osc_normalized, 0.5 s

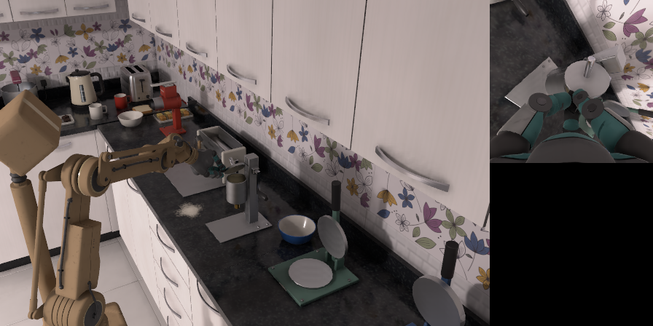R 626 350 264, 78 -2 -62, 25 -91 34, 8, tips 0 -12 115, 12 7 121, -15 9 123. Camera -10 -1034 1098, 42 78 -47, 88 -48 -1

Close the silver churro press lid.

[0.000, -0.080, -0.067, 0.561, 0.003, 0.002, 1.00, 0.000, 0.000, 0.000, 0.000, 0.000, 0.000, 0.000, 0.000, 0.000]
